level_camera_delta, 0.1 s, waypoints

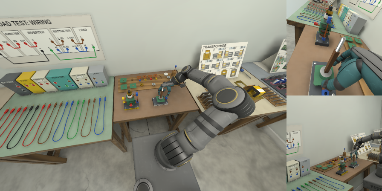R 142 538 429, -14 92 -36, -93 0 36, 28, tips 13 11 104, 13 67 105, 5 37 63. Base. Head -10 52. Camera 613, 0 79 62, 100 0 0

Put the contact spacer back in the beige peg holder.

R492508496500500500501t500500500i500500500m500500499 B500500500
